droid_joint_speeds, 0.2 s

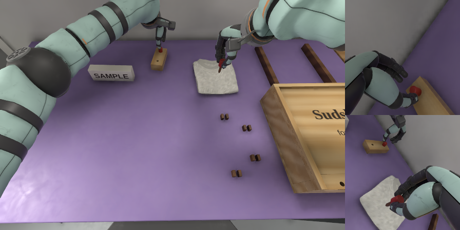R joints 90 66 -55 120 96 -96 88, 531 -131 152, 0 0 -100, 97 26 0, 9, tips 13 28 104, 18 50 105, 4 48 105. L joints 94 25 -59 49 77 -74 53, 737 44 65, 0 0 -100, -98 20 0, 32, tips 13 -17 104, 17 -62 105, 3 -62 105. Torso joints 159. Base. Head 0 45. Camera 196 -1 435, 52 0 -86, 0 -100 0

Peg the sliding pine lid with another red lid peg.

[0.00, 0.00, 0.00, 0.00, 0.00, 0.00, 0.00, 1.00, 0.000, 0.000, 0.000, 0.000, 0.000, 0.000, 0.000, 0.000, 0.000, -0.07, 0.00, -0.02, 0.04, -0.06, 0.06, 0.02, 0.60, 0.000, 0.000, 0.000, 0.000, 0.000, 0.000, 0.000, 0.000, 0.000, 0.000, 0.000, 0.000, 0.00, 0.00, 0.00]
